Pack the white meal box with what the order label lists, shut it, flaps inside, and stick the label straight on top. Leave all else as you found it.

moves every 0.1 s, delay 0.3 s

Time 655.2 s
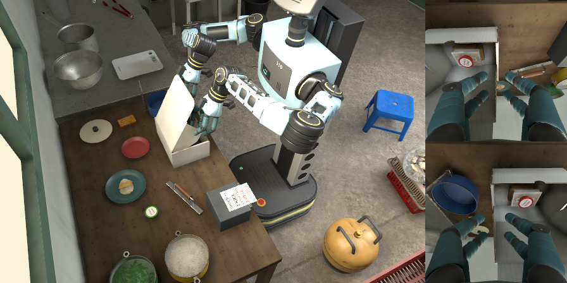C550 R470712486457588481542501409041t519470631i519527632m481527632r481472632e479696563 L489712443457588481537498407031t519524631i519476631m481477631r481523632e558662393

R493477534512468499500e513469542 L519477520485531493500e498484508
R488478530511467499500e513477535 L518478519485531493500e498485509
R481479521509467499500 L515476518484531494500e498483511
R474481511507467499500 L511476518484531494500
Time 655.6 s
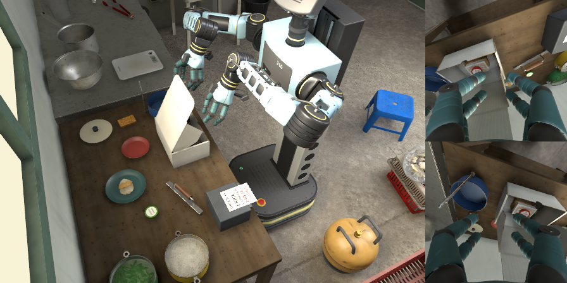C550 R473705497463591481567511427057t519464631i519536631m481535631r481464631e480685575 L498705450457589481508483402034t519525631i519475631m481475631r481525631e560658394

R464483498505466499500 L499474517483531495500
R456484488502466499500 L487473516482530496500
R451486481500465499500 L475471514481530498500
R449487476499466499500 L467469514481530499500
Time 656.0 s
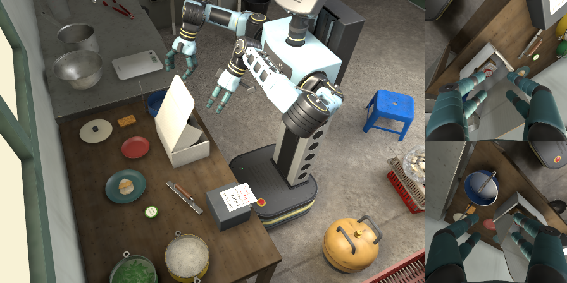C550 R466698504473594477590516460057t519464631i519536631m481536631r481464631e484679585 L503696457457588481470466411034t519525631i519475631m481475631r481526631e559652397

R450488469498466499500 L463468513480530499500e485488524
R454491461498469499500 L463469512481528500500e486488524
R464498450497475499500 L469473510484524500500
R475505442496482499500 L476479507488518501500
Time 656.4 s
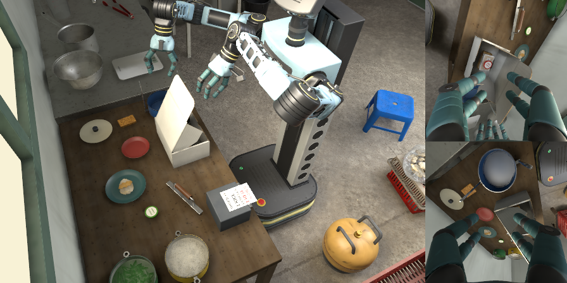C550 R449693497487594469599513500057t519464631i519536631m481536631r481464631e481679578 L493686462452585478441450437034t519525631i519475631m481475631r481526631e554648404

R486511436496488499500 L487487504493511501500
R493514434496493499500
R497519434496495499500 L500498500499502501500
R499527438496497499500
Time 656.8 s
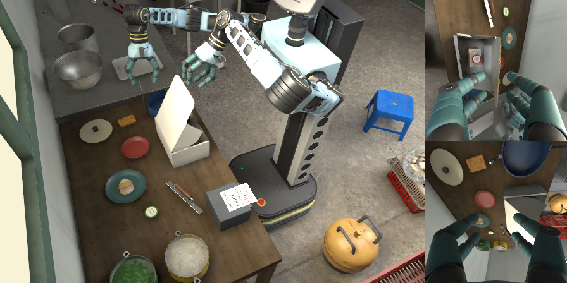C550 R436692480501593464595510529057t519464631i519536631m481536631r481464631e479675557 L482678465447581476427442465034t519525631i519475631m481475631r481526631e549645412

R501541450497498499500
R503552463498499500500
R503561477
R504563486
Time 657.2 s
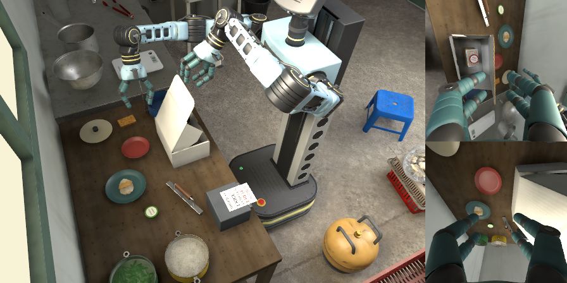C550 R435700458506591460593509535057t519464631i519536631m481536631r481464631e483673534 L482677465446580476426441469034t519525631i519475631m481475631r481526631e549644413

R504555492
R505543495
R504525498
hold
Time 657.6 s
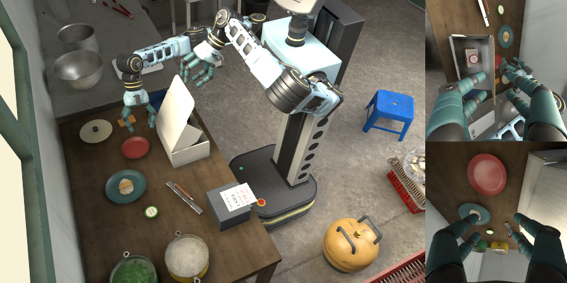C550 R435720450507591459593509535057t519464631i519536631m481536631r481464631e485680526 L482677465445580476426441468034t519525631i519475631m481475631r481526631e549644413

hold
hold
R502500501 L500501501t500499500i500501500m500501500r500499500
R505506503500499500500 L496509501t500495500i500505500m500505500r500495500
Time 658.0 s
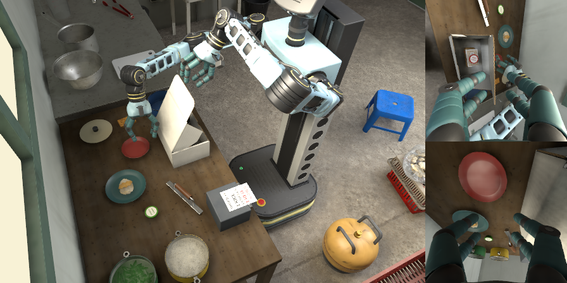C550 R436729449506591459593510535057t519464631i519536631m481536631r481464631e485687528 L482677465445580476426440468034t519525631i519475631m481475631r481526631e549644413

R507512505 L491518501500499500500
R509517506 L488524499t500495500i500505500m500505500r500495500
R509517506500499500500 L488524498500498501500t500495500i500505500m500505500r500495500
L493517497t500495500i500505500m500505500r500495500
R505505502 Lt500495500i500505500m500505500r500495500
